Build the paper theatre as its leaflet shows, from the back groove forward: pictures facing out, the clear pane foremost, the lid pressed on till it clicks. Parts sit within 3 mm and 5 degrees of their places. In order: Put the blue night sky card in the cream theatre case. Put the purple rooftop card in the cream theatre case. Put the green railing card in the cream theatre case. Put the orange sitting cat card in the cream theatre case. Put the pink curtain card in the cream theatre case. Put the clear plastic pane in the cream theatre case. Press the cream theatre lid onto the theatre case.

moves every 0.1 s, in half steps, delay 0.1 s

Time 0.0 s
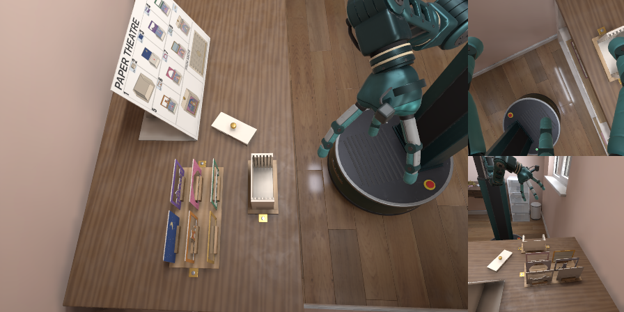C565 R552629308489586450443536574148t500416653i573542653m427542653e601617373

hold
R500498500t500506500i495497500m505497500
Rt500512500i490494500m510494500
R500498500i490494500m510494500
R500498500t500509500i491495500m509495500
Rt500506500i491495500m509495500
Rt500505500i491495500m509495500
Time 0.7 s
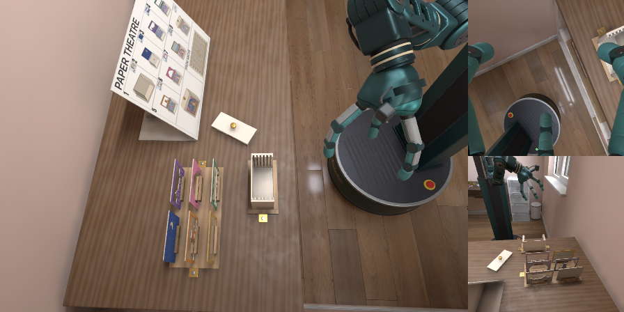C565 R552628308489586450443536574126t500428653i562536653m438536653e601617373

Rt500505500i491495500m509495500
Rt500507500i491495500m509495500 B500500502
Rt500508500i490495500m510495500 B501500512
Rt500508500i490494500m510494500 B504500529
R501500499t500508500i490494500m510494500 B506500546
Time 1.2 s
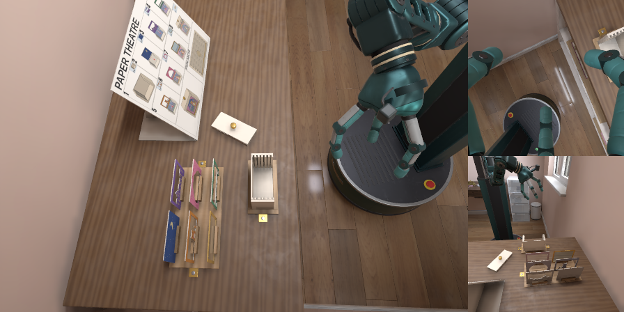C565 R553628307490586450442536573099t500438653i548528653m452528653e601617373

R501502496t500508500i490494500m510494500 B507500556
Rt500508500i490494500m510494500 B507500560
Rt500508500i489494500m511494500 B507500555
Rt500511500i489494500m511494500 B505500544
Rt500512500i489493500m511493500 B503500527
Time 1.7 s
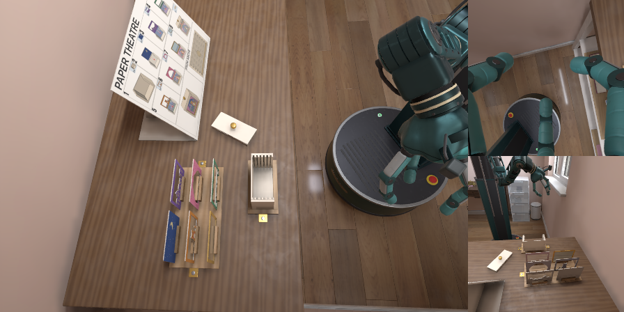C565 R569629286500586449429536561069t500450653i534520653m466520653e603617360

Rt500512500i489493500m511493500 B503500509
R497498503t500513499i488493499m512493499 B511500499
Rt500513499i494497499m506497499 B525500498
Rt500513500i495497500m505497500 B538500499
Rt500512500i498499500m502499500 B549500500
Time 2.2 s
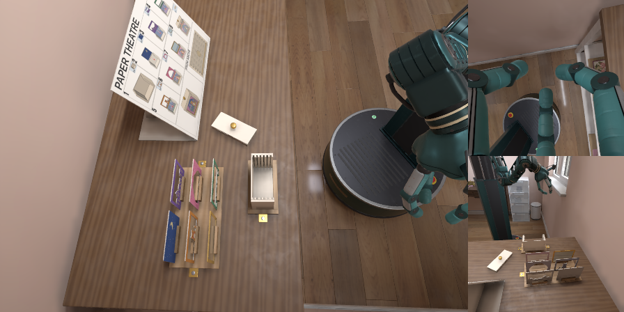C565 R570627281502586449426535557032t500469652i518510652m482510652e599617355

Rt500502499i494496498m506496498 B556500500
Rt500501500i499499500m501499500 B559500501
Rt500501499i498499499m502499499 B558500501
Rt500510497i492495495m509495495 B554500500
Rt500500501i501501500m499501500 B545500500
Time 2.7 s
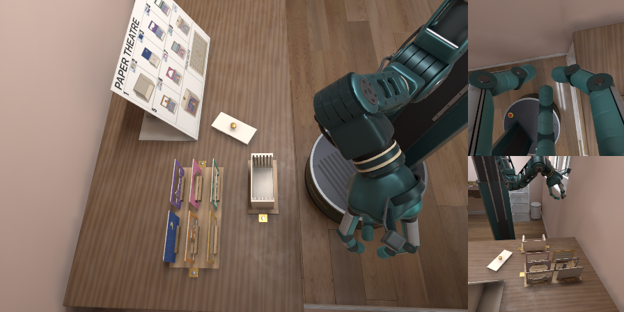C565 R542629266502586449426536557020t500478652i514508652m486508652e573617341

Rt500498501i501501501m499501501 B533500500
Rt500502499i497498499m503498499 B520500500
Rt500500501i502501501m498501501 B507500497
Rt500505498i496498498m503498498 B501500486
Rt500499501i505503502m495503502 B502500470
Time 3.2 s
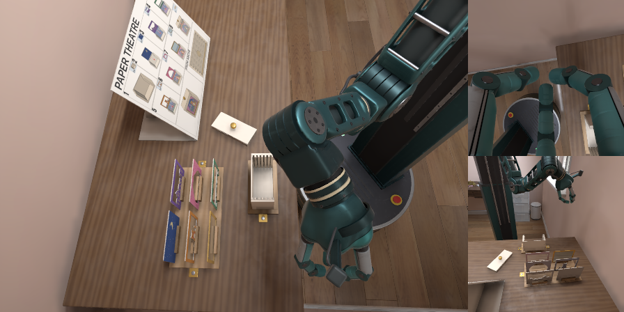C565 R527629258503586450426536557011t500482651i511506650m489506650e559617334

R499500504t500500501 B505500453
B507500441
B508500435
B508500435
R503496503 B507500440
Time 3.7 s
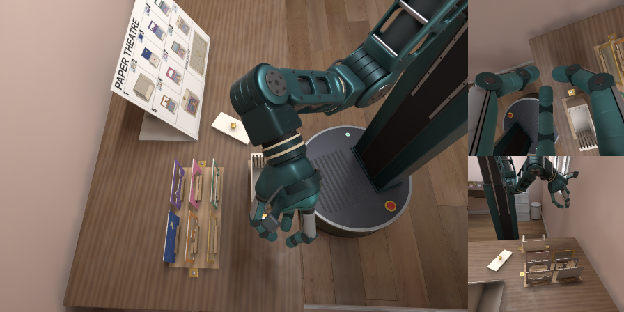C565 R507629274493586450438536570019t500482653i515509652m485509652e551617342

B506500450
R503498500 B504500464
B502500481
R500502494
hold
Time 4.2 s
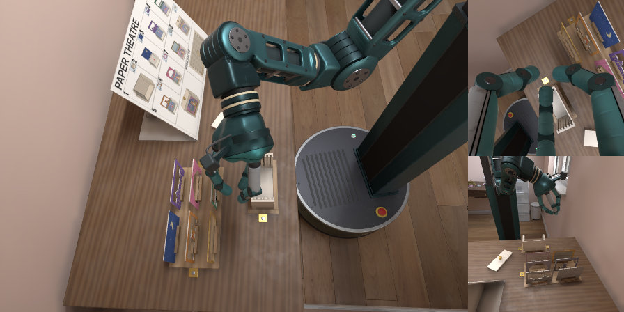C565 R490628292485586451450536579019t500482653i516509652m485509652e545617351

hold
hold
hold
hold
R493498499501508499500
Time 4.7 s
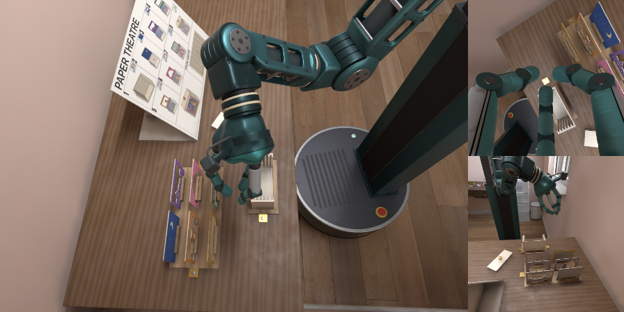C565 R491628291485586451450536579019t500482653i516509652m485509652e545617351

R486494500501516496500
R480490500501524496500
R475488503500530497500
R472486503500534497500
R470486505499534496500
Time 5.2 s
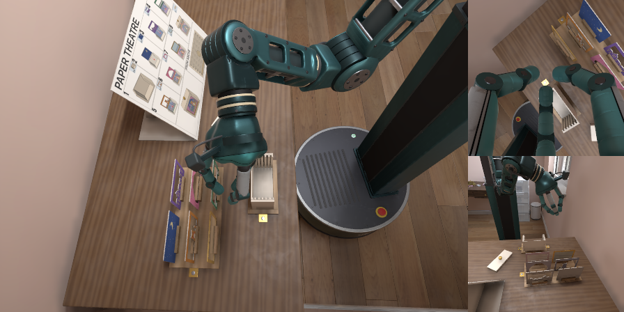C565 R486627291480587455465536586019t500482653i516509652m485509652e545617351

R470488505497534497500
R470490505497534497500
R470490507496534499500
R470488507494534500500
R470490507493534502500
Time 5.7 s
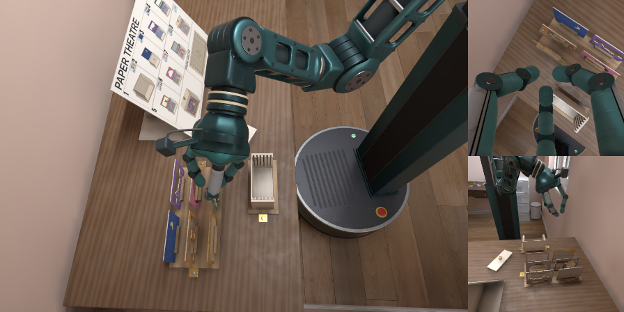C565 R478623292469587462496539592019t500482653i516509652m485509652e546617350

R469490509492532503500
R470490510489532503500
R469492512489532503500
R469494512489532506500
R470494513487530507500
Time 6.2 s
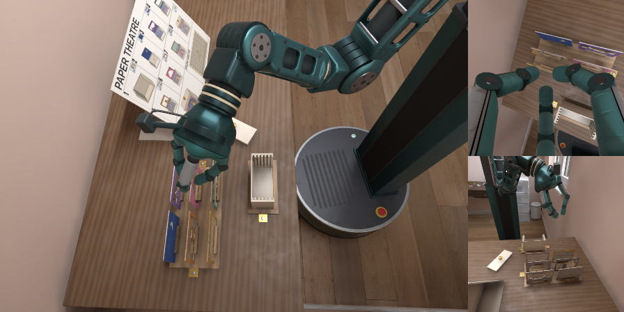C565 R469621295457583465523547585019t500482653i516509652m485509652e548618350

R473494513486530509500
R475494512485528510500
R480498509489520509500
R487500507493512507500
R494500503496506504500
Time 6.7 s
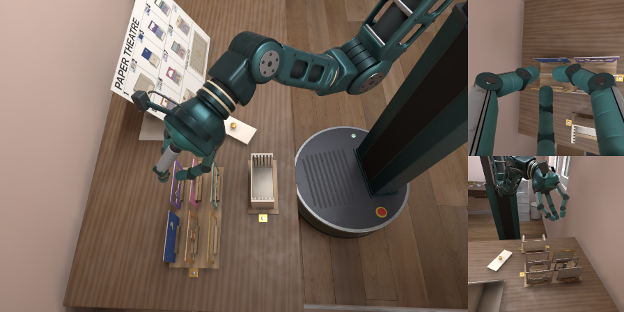C565 R461619298443576468540559570019t500482653i516509652m485509652e552621351

hold
hold
hold
R500504500
R500512500e500512500
R500526500e499528499
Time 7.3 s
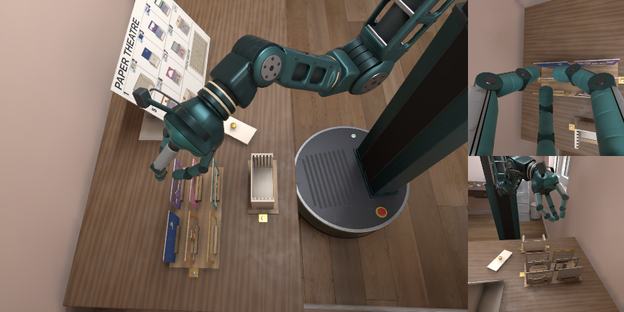C565 R460619299441574468540561568019t500482653i516509652m485509652e554621351

R500538500e499540499
R499546501e501544501
R499552501e504544501
R500548500e503542500
R500542500e500540500
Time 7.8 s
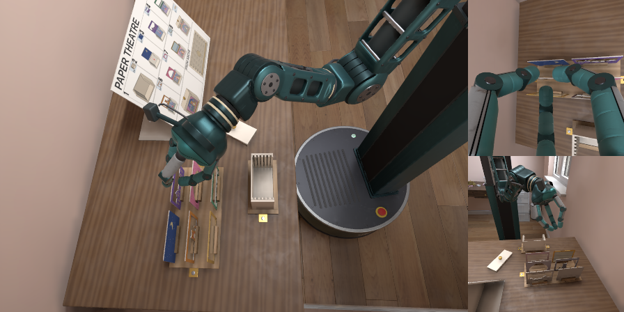C565 R460630299441574468540561568019t500482653i516509652m485509652e554631352

R500538500e500540500
R500538500e500540500
R500538500e500540500
R500540500e500540500
R500540500e500540500
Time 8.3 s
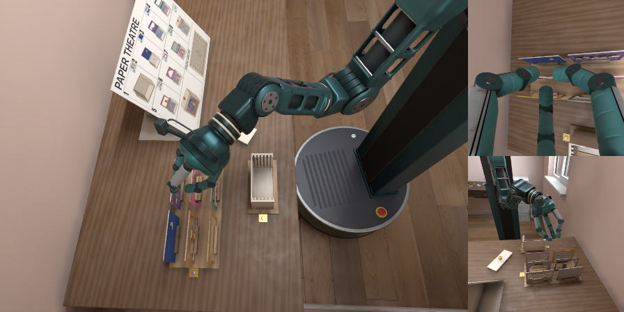C565 R460642299441574468540561568019t500482653i516509652m485509652e554642352

R500538500e500540500
R500540500e500540500
R500536500e499540499
R500526500e494536497
R500510500e494520497
